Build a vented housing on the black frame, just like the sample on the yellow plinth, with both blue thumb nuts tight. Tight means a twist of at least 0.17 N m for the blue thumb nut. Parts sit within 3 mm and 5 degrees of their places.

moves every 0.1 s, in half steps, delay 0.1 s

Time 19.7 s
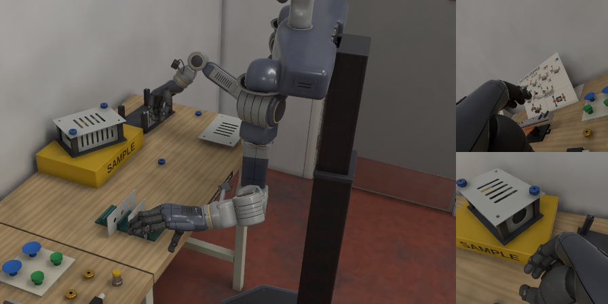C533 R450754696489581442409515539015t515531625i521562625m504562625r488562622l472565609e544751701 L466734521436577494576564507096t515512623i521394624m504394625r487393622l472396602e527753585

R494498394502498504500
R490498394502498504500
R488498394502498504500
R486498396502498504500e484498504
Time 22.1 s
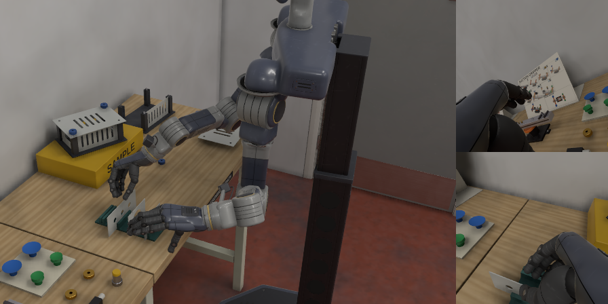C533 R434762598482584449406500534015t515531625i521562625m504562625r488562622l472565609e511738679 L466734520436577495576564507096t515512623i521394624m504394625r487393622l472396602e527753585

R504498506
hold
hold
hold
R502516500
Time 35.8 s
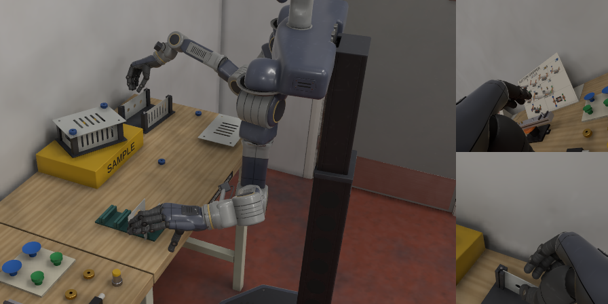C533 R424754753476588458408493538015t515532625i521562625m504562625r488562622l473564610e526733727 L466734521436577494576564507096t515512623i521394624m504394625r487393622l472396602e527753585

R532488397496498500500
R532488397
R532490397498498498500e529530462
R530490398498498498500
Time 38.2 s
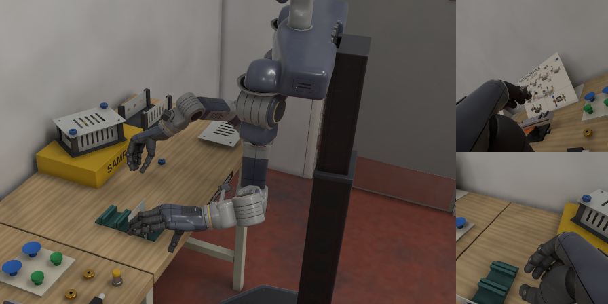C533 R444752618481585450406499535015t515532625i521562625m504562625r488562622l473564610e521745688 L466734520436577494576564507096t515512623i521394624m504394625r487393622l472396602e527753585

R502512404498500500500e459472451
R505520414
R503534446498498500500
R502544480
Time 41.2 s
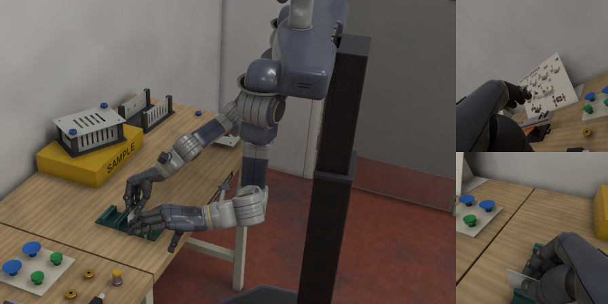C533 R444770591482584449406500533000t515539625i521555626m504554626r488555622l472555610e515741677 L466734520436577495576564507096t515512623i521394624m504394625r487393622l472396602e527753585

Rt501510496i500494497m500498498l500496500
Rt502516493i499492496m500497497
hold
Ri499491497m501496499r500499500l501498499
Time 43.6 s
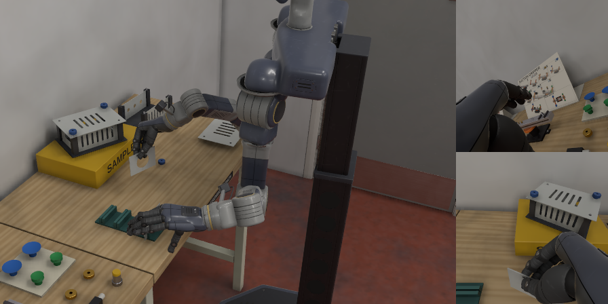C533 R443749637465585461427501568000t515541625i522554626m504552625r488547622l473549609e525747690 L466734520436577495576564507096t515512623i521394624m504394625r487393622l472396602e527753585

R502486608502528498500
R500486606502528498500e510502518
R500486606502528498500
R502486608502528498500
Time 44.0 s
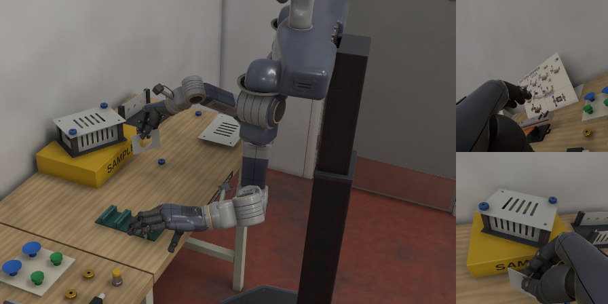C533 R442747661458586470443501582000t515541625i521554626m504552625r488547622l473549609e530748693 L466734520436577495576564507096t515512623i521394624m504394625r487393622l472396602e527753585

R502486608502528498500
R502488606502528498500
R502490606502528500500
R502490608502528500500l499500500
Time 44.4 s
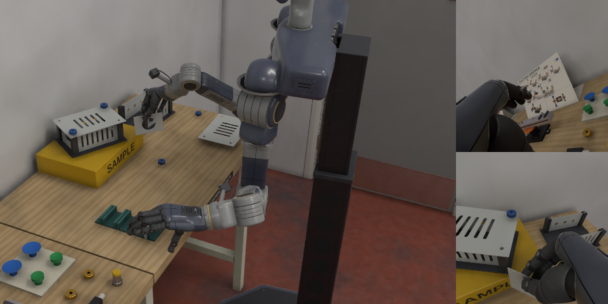C533 R442744685455587480461501592000t515541625i521554626m504552625r488547622l473549609e532749696 L466734521436577495576564507096t515512623i521394624m504394625r487393622l472396602e527753585

R500490608502528498500
R500492606502528498500e488490524
R502494606502528500500e488490526
R502496606502528500500m500499499l501500500e486490524
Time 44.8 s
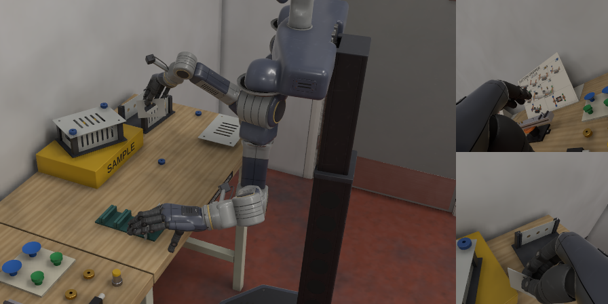C533 R441742706452587490479500598000t515541625i521554626m504552625r488547622l472549609e530747700 L466734521436577495576564507096t515512623i521394624m504394625r487393622l472396602e527753585

R500498606502528498500
R500498606502528498500
R500500606502528500500
R500502606502528500500
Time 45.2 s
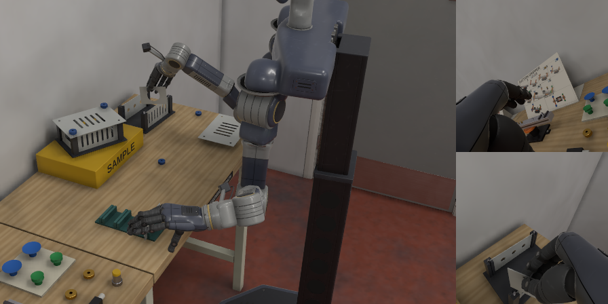C533 R440742734453588502503499600000t515541625i521554626m504553625r488547622l472550609e527745705 L466734521436577495576564507096t515512623i521394624m504394625r487393622l472396602e527753585

R502502606502528498500
R500502606502528498500
R500506606502528500500e477470536
R500510600502526500500
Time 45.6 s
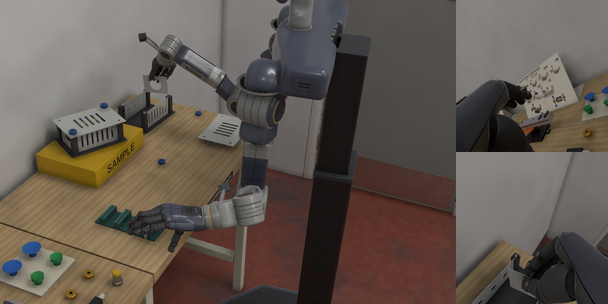C533 R440743758456589513524498597000t515541625i521554626m504553625r488547622l472550609e521740711 L466734521436577495576564507096t515512623i521394624m504394625r487393622l472396602e527753585

R501522576502520500500
R501532546502514500500
R502522520
hold
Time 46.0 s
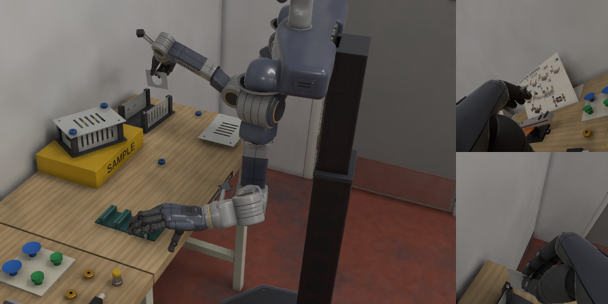C533 R439747774458589520538497593000t515541625i521554626m504553625r488547622l472550609e518736716 L466734521436577494576564507096t515512623i521394624m504394625r487393622l472396602e527753585

hold
hold
hold
R502500498
R502500496
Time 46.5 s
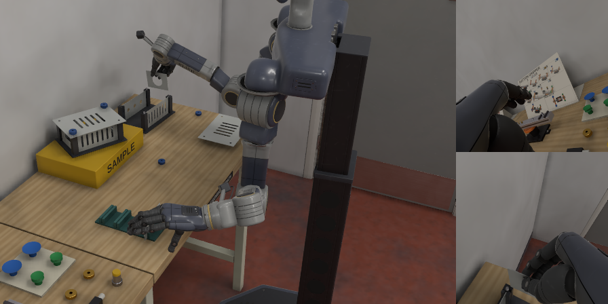C533 R439749776459589521540497592000t515541625i521554626m504553625r488547622l472550609e518736716 L466734521436577494576564507096t515512623i521394624m504394625r487393622l472396602e527753585

hold
hold
hold
R502506500496500500500
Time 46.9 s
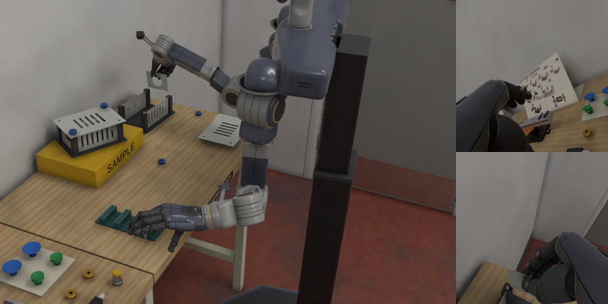C533 R439749775459589521539497592000t515541625i521554626m504553625r488547622l472550609e518736716 L466734521436577494576564507096t515512623i521394624m504394625r487393622l472396602e527753585

R502512502490500502500
R502514502
R502514502l502499500
R500510500502500502500
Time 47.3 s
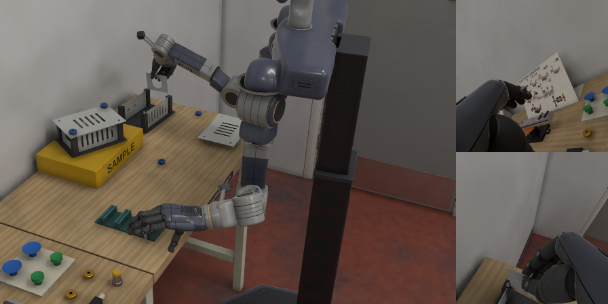C533 R439751776458589517539501592000t515541625i521554626m504553625r488547622l472550609e518736716 L466734521436577494576564507096t515512623i521394624m504394625r487393622l472396602e527753585

R502504500504500506500
R508504496506500510500
R512506494506500514500t500510497m500499500l499500499
R508504496504500510500
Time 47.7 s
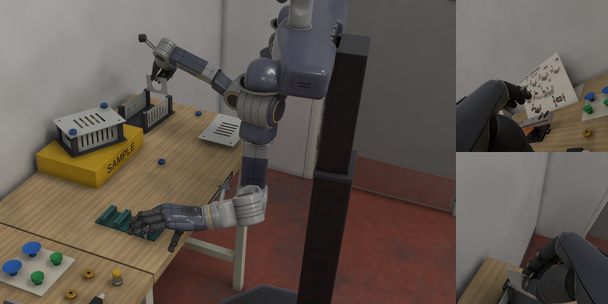C533 R439753776455587519540500592000t515541625i521554626m504553625r488547622l474550610e521738715 L466734521436577494576564507096t515512623i521394624m504394625r487393622l472396602e527753585

hold
hold
hold
hold
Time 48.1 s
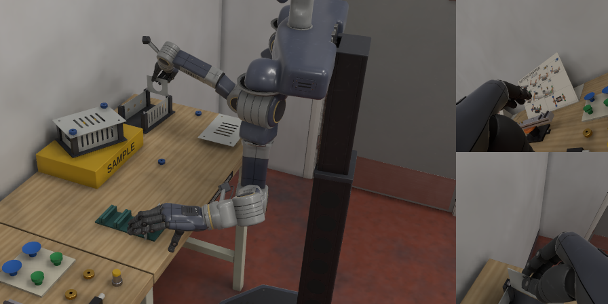C533 R440754775450584521540500592000t515542625i521554626m504553626r488547622l473550609e523740713 L466734521436577494576564507096t515512623i521394624m504394625r487393622l472396602e527753585

R504512498502500502500
R506526498504498504500
R504538498i499493497m500498499l500501500
R502544500
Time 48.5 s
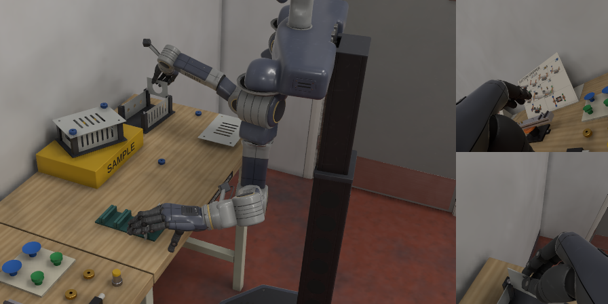C533 R440757775449583522539500592000t515542625i521554626m504553626r488547622l473550609e525741712 L466734521436577494576564507096t515512623i521394624m504394625r487393622l472396602e527753585

R502546498
R502542500
R502532500
R504520500t500507497i500494498
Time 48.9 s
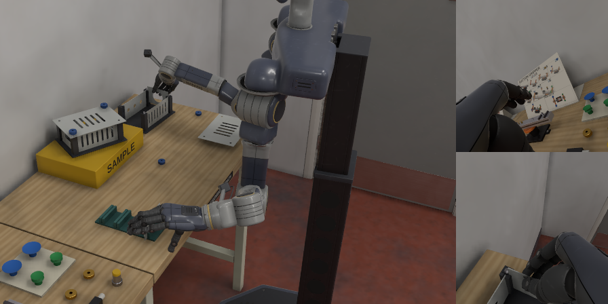C533 R440767775449583522539499592000t515542625i521554626m504553626r488547622l473551609e527743710 L466734521436577494576564507096t515512623i521394624m504394625r487393622l472396602e527753585

R502508498t500502499i500498499m500499500
Rt500499500i500501500m500501500r500501500l500501500
R502498500t500498500i500502500m500503500r500503500l500503500
Rt500497500i500503500m500504500r500504500l500504500
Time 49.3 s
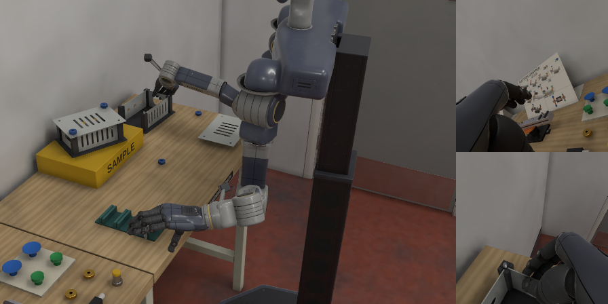C533 R440770775449583522539499592000t515541625i521555626m504553626r488547622l473551609e528743710 L466734521436577494576564507096t515512623i521394624m504394625r487393622l472396602e527753585

Rt500496500i500504500m500505500r500505500l500505500
Rt500492500i500506500m500507500r500508500l500506500
Rl500507500
Rr500508500l499507500
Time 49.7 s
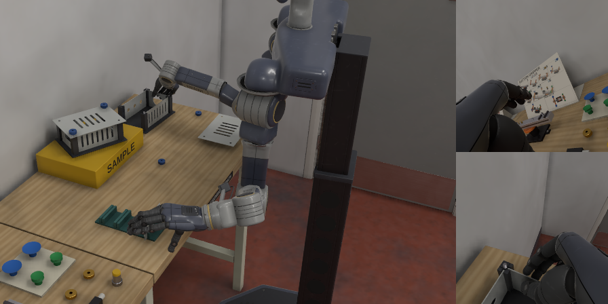C533 R440770775449583522539499592008t515536625i521559626m504559626r488553622l473557609e528743710 L466734521436577494576564507096t515512623i521394624m504394625r487393622l472396602e527753585

Rr500506500
Rl499503500
hold
Ri500499500
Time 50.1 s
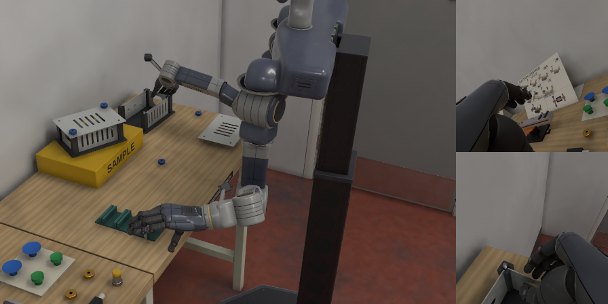C533 R440770775449583522539499592016t515532625i521562626m504562626r488561622l472563609e528743710 L466734521436577494576564507096t515512623i521394624m504394625r487393622l472396602e527753585

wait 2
R502454496
R504414484500496500500e492492512
R505424452500488500500
R509456420500480500500
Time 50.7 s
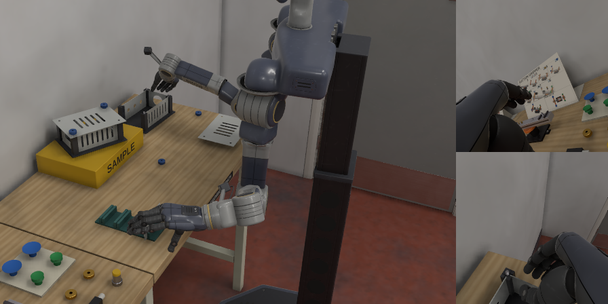C533 R440761774449583521538499593015t515531625i521561626m504562626r488562622l472564609e527743711 L466734521436577494576564507096t515512623i521394624m504394625r487393622l472396602e527753585

R510480400500474500500
R510494396500474500500
R510500396500474498500
R508500396500474498500
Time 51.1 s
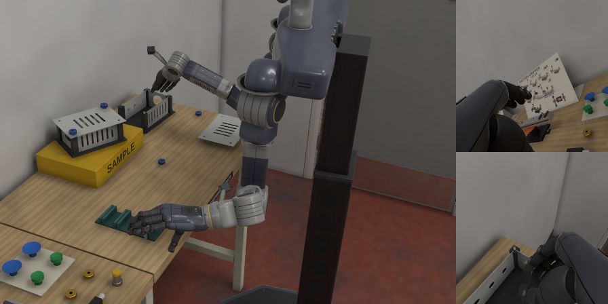C533 R442755753446583512521499598015t515531625i521561626m504562626r488562622l472564609e533747704 L466734521436577494576564507096t515512623i521394624m504394625r487393622l472396602e527753585

R508498396498472500500
R510498396498472500500
R510498396500474500500
R508500396500474500500
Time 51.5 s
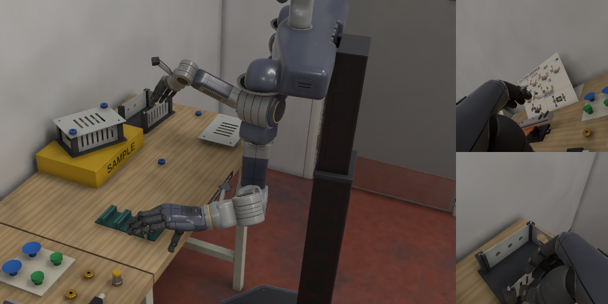C533 R444754730445583501501499600015t515531625i521561626m504562626r488562622l472564609e541751697 L466734521436577494576564507096t515512623i521394624m504394625r487393622l472396602e527753585

R508500398500474500500
R508498396500474500500
R508498396498472500500
R510498398498472500500
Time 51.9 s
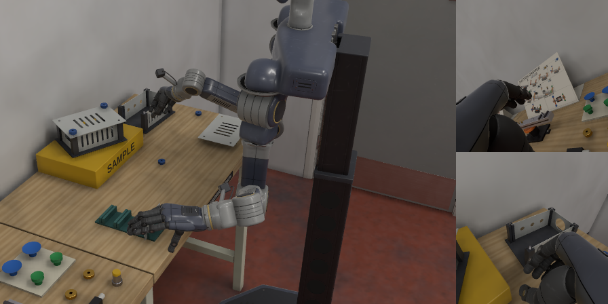C533 R446754706446584491481499598015t515531625i521561626m504562626r488562622l472564609e546752693 L466734521436577494576564507096t515512623i521394624m504394625r487393622l472396602e527753585

R510498398500474500500
R508500396500474500500e498500504
R508498396500474500500
R508498398498474500500
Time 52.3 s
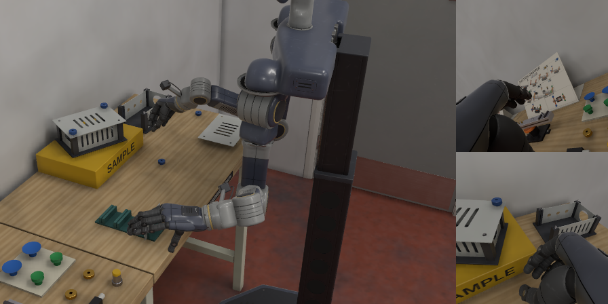C533 R448754682449584479461499592015t515531625i521561626m504562626r488562622l472564609e548753692 L466734520436577495576564507096t515512623i521394624m504394625r487393622l472396602e527753585

R508498398498472500500
R508498398500472500500
R508498396500474500500
R508498396498474500500
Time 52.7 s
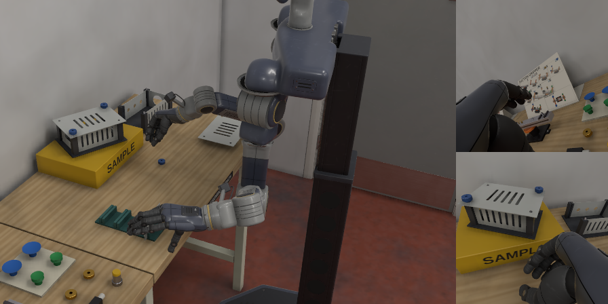C533 R450754658455584470443499582015t515531625i521561626m504562626r488562622l472564609e543752692 L466734521436577495576564507096t515512623i521394624m504394625r487393622l472396602e527753585

R508498398498474500500
R508498398500474500500
R508498396500472500500
R508498396498472500500e446482485
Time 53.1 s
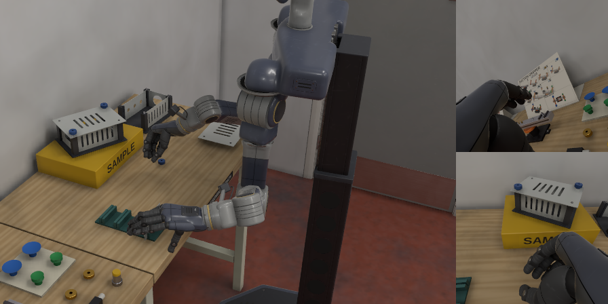C533 R452754635462584461428499570015t515531625i521561626m504562626r488562622l472564609e534750690 L466734520436577494576564507096t515512623i521394624m504394625r487393622l472396602e527753585

R508498398498474500500
R508496398500474500500
R508496396500472500500
R508498398500474500500
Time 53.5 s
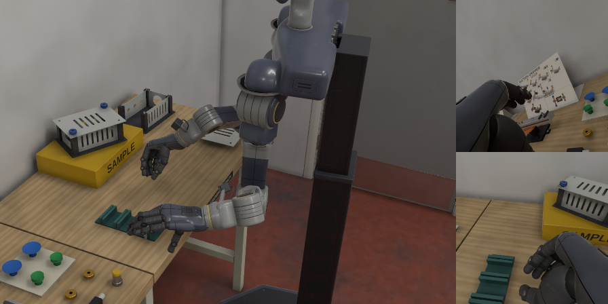C533 R454754611470584454415499553015t515531625i521561626m504562626r488562622l472564609e522745684 L466734520436577495576564507096t515512623i521394624m504394625r487393622l472396602e527753585

R508504404498474500500
R507512414498476500500
R505530446498486500500e486488482
R504544478500494500500
